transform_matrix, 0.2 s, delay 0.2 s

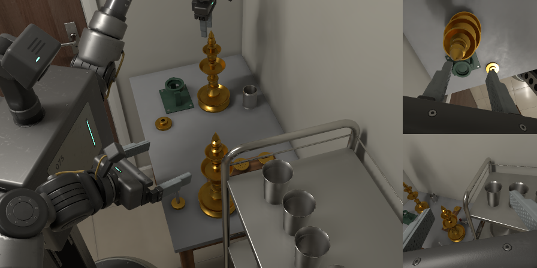R 392 -89 1432, 51 79 -35, 85 -53 5, 110. L 263 742 1141, 0 0 -100, -6 -100 0, 50. Base. Camera 626 -593 2112, -20 64 -74, 97 24 -5
right matrix: 0.145 0.847 0.511 0.392 0.319 -0.529 0.786 -0.089 0.936 0.049 -0.347 1.432; gripper: 0.110
left matrix: 0.998 -0.056 0.000 0.263 -0.056 -0.998 0.002 0.742 0.000 -0.002 -1.000 1.141; gripper: 0.050
base: 0.000 0.000 0.000

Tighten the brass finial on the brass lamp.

right matrix: 0.145 0.847 0.512 0.392 0.319 -0.529 0.786 -0.089 0.937 0.049 -0.347 1.432
left matrix: 0.998 -0.056 -0.002 0.234 -0.056 -0.998 -0.001 0.669 -0.002 0.001 -1.000 1.157
